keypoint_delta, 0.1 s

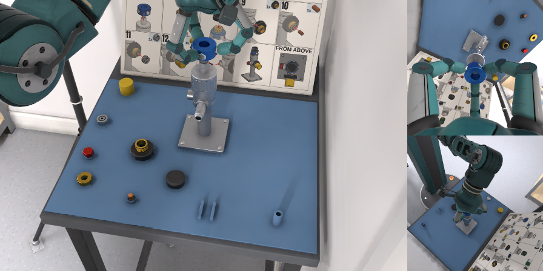R -2 417 560, 0 100 0, -99 0 17, 36, tips 0 -29 136, 23 13 136, -21 12 136. Base. Camera 613, 0 74 67, 100 1 0

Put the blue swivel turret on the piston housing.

R499511500485500504514500497t500504498i496497498m504498498 B500500500
